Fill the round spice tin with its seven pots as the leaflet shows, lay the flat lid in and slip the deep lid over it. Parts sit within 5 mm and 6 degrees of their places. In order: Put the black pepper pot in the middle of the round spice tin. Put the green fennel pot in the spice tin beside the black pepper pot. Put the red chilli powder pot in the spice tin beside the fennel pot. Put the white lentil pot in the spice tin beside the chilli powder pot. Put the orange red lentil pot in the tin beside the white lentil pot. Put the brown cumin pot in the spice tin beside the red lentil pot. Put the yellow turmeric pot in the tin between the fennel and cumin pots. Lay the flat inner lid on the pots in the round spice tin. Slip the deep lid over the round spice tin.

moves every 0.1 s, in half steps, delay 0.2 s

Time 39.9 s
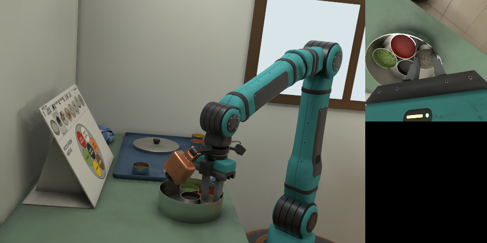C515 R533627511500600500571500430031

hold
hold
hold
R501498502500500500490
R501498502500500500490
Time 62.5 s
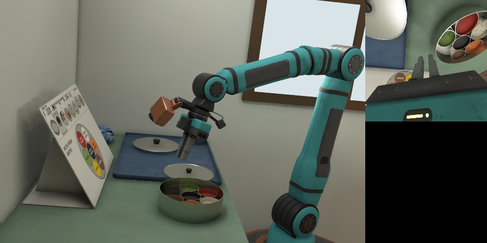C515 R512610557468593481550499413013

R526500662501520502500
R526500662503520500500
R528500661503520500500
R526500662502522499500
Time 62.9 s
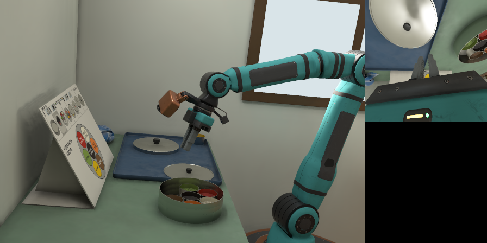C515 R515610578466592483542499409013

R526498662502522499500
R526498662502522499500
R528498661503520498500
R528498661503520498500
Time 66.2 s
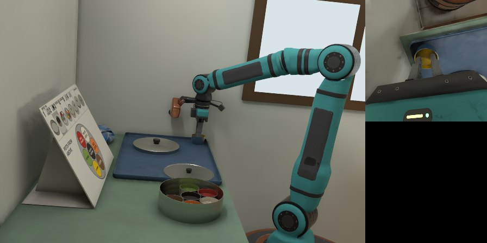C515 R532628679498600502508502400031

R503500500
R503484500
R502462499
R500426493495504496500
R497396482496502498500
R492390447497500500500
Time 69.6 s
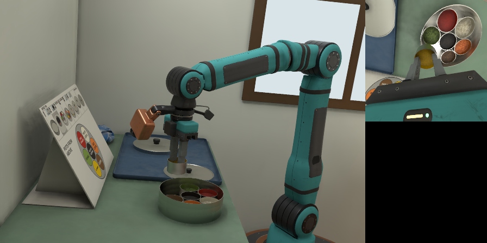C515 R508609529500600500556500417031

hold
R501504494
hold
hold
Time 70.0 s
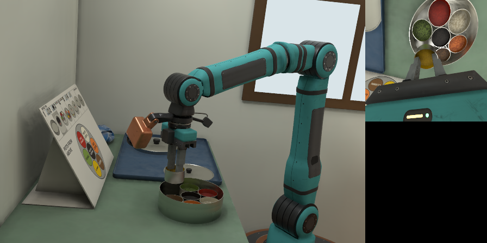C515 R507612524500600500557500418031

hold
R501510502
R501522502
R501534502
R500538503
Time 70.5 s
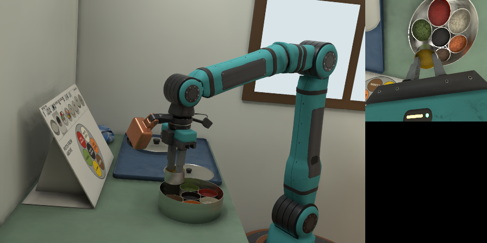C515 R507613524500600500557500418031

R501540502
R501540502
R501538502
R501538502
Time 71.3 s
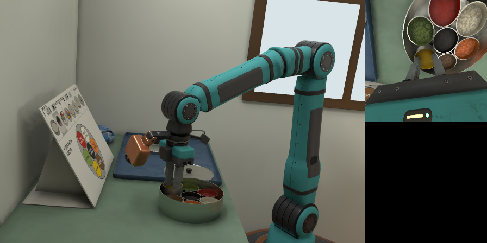C515 R507625524500600500557500418031

R504510502
hold
hold
R501496502
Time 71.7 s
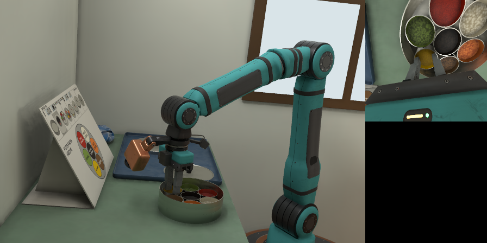C515 R507628524500600500557500418031

hold
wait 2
R501496502500500500490
R501498502500500500490
R501498502500500500490
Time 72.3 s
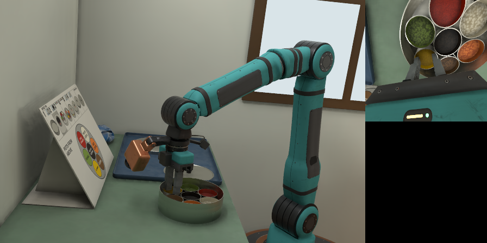C515 R507628524500600500557500418025

R503498500500500500492
hold
hold
R501494502
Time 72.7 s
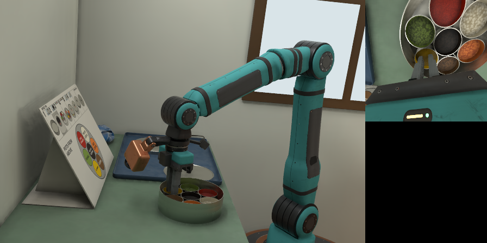C515 R507628524500600500557500418013

R501476502
R502452506498500501500
R507424520495504506500
R513408542490508514500
R518414571484512526500
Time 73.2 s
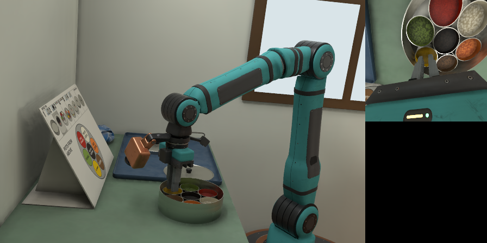C515 R507623525499600499557500418013

R524432596480516534500
R528456612479520539500
R530472623480524541527
R535482632484526536500
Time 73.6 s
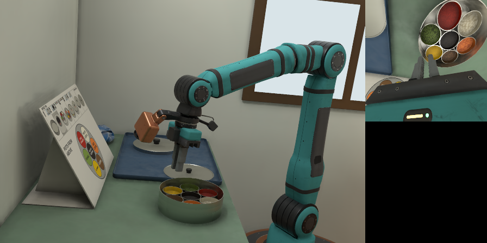C515 R509612537485598490551499414013

R539490642486528529500
R542500649494530519500
R546510651497530510500
R545526647501528504500
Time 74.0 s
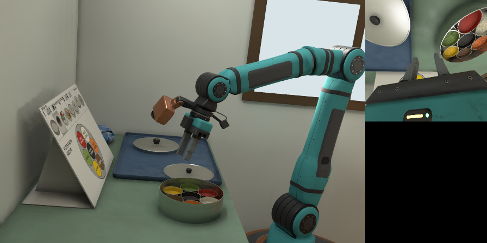C515 R514610557467593485538499408040

R544542638501526502500
R537558616503522500500
R529568587503516500500
R519566555502510499500
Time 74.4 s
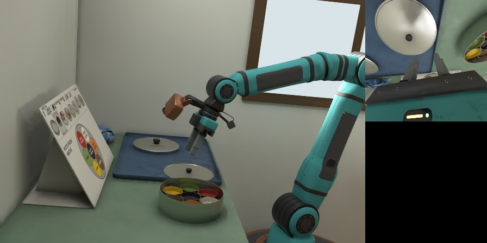C515 R520615578464593489525499403040

R512558531
R506538515
hold
hold
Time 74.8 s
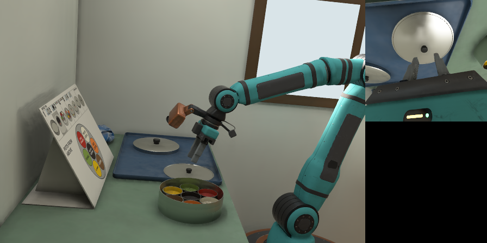C515 R522624585464593491521499402040

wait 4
R502500499
hold
hold
R502498499
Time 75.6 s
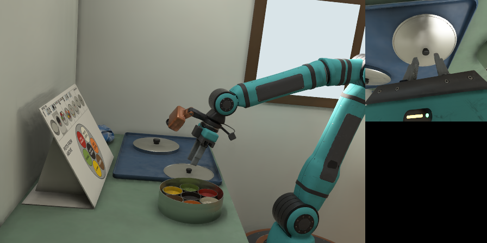C515 R522626586464593492521499402040

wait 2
R496514498
R490528497
R489538498
R490536497
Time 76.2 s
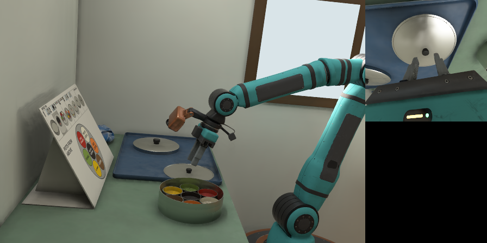C515 R522627585464593492521499402040

R496528498
R499518498
R500510500
hold
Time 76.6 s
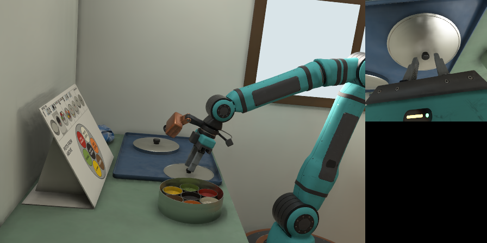C515 R520632585464593492521499402040

R501502502
hold
R503500500501500502472
hold
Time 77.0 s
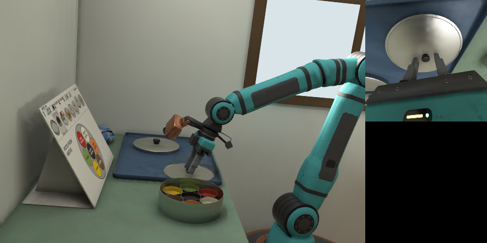C515 R520633585464593492521499402040

hold
hold
R502488499
R502470499
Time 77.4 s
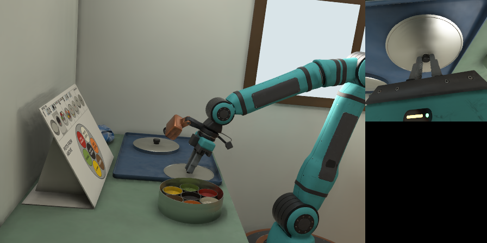C515 R520633585463593492521500402020

R500442497
R501412494500498500500
R501396470500492500500
R500396434500486500500
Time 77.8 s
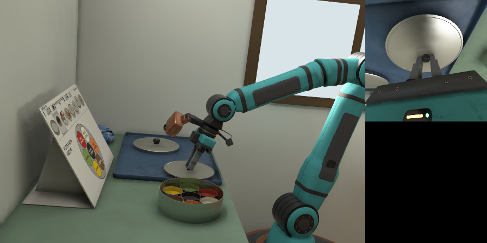C515 R520627585463593492521500402020

R499414395500478500500
R497438367499472498500
R498460352497466500500
R497476343497462500500
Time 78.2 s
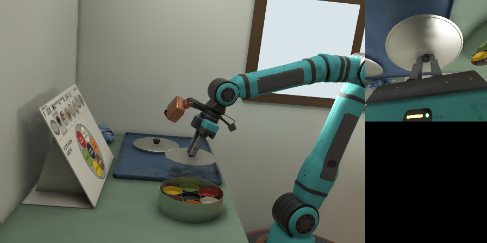C515 R520613573464593490529501404020

R498488340497462500500
R499496339498462501500
R500502341498464501500
R501506342498466501500
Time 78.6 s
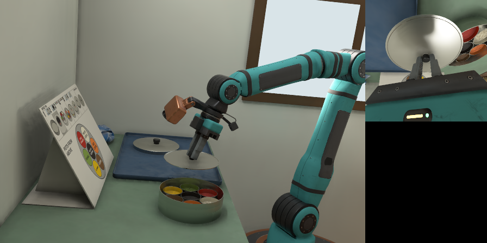C515 R519611550467593483547500412020

R500512354497470500500
R498518369497476500500
R499524398499482498500
R500530427
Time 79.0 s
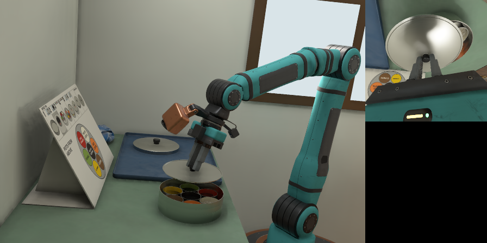C515 R520612527470593478561500421020

R501526456
R502518479
hold
R502502499498500501500
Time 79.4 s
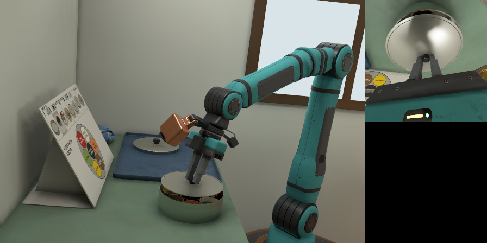C515 R519616518472593476564500423020

hold
hold
hold
hold
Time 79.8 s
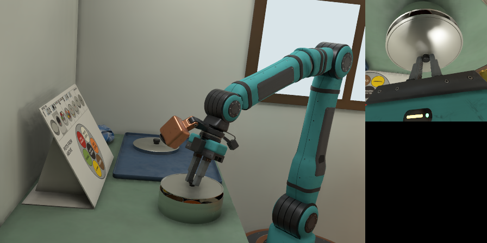C515 R519617517471593476564500423020

R502498503
R502502503
R502506503
R504510502
R503512500
R503512500
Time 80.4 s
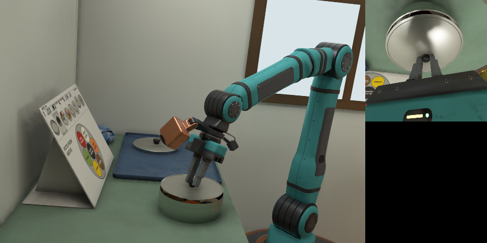C515 R519618517471593476564500423020

R501512502
R501512502
R501512502
R501512502
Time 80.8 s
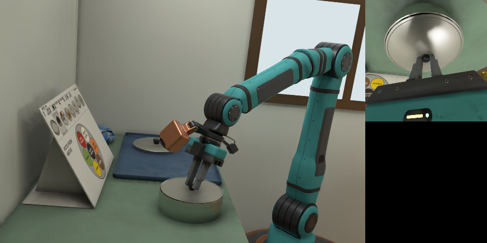C515 R520620517471593476564500423020

R503512500
R503512500
R503512500
R501510502
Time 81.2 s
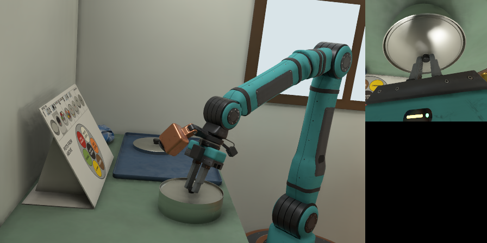C515 R520623517471593476564500423020

hold
hold
hold
R501498502500500500520
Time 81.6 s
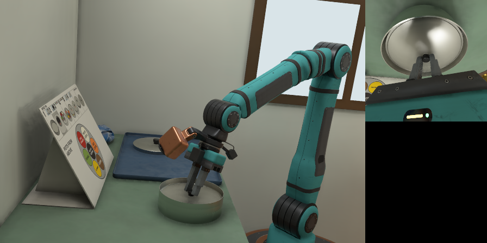C515 R520624517471593476564500423020

hold
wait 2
R503494500
R503476500
R502454506
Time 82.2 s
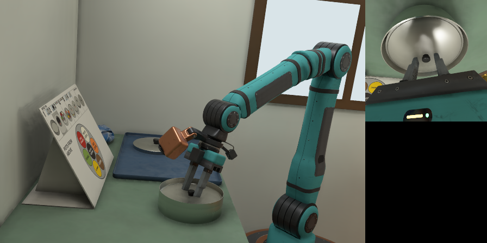C515 R519624517471593476564500423040

R496432530500504500500
R489424561500510500500
R480434600500516500500
R475450628500522500500
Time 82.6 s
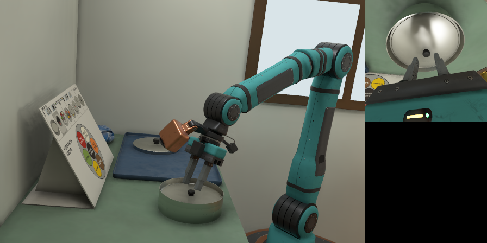C515 R519617520471593476563500422040

R472468647500526500500
R469480654500530500508
R470488658501534502500
R468494660501536502500
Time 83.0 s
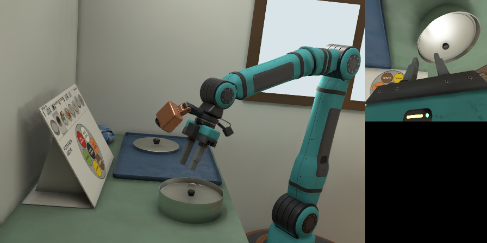C515 R514610540469593479553499415048

R469496661503538500500
R469500661503538500500
R469500661503540500500
R468500660503542500500
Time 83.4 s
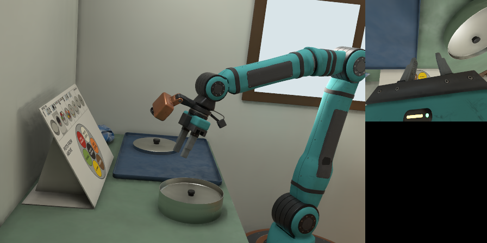C515 R509610563466593485537499407048

R468500660503542500500
R468500660503542500500
R469500661503542500500
R469498661503542500500
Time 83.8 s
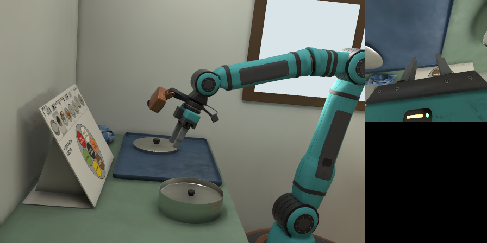C515 R503610587463593493516499401048

R469500661503540500500
R469502661503538500500
R469506661503536500500
R469510661503534500500
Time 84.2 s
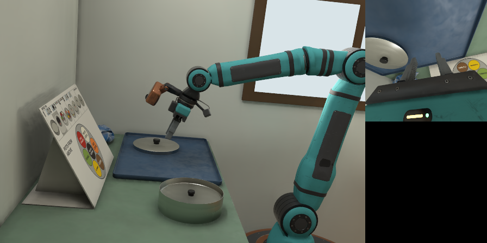C515 R498610611463593501496499400048

R470518658503532500500
R472526652503528500500
R476538632502524499500
R481544609502518499500
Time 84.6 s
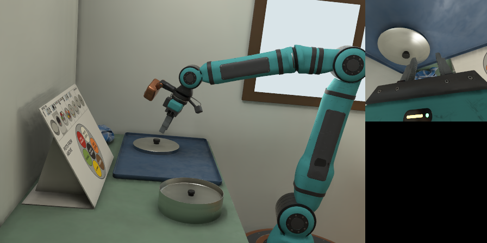C515 R493612634463593507479499402048

R487548575
R492544547503506500500
R497532524
R500518510
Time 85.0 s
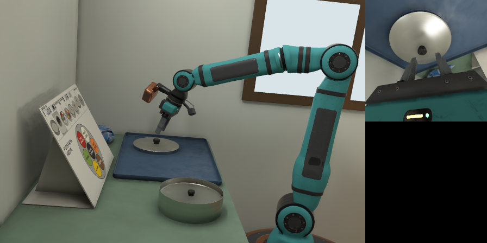C515 R490619648465593510472499404048

hold
hold
hold
hold
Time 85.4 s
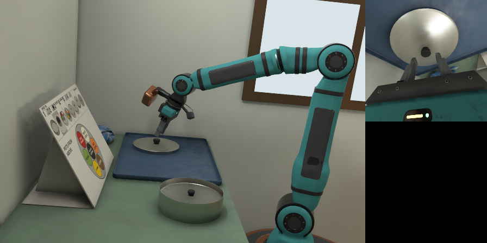C515 R490622650464593511471500404048

R496512501
R491528501
R490536502
R491536501
R496526501
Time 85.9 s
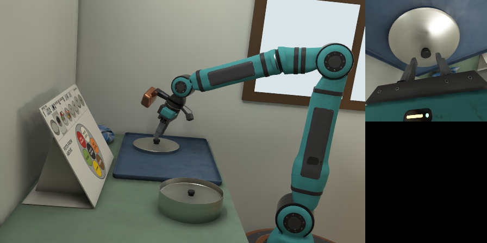C515 R489625650464593511471500404048

R500518500
R500510500
hold
R500502500
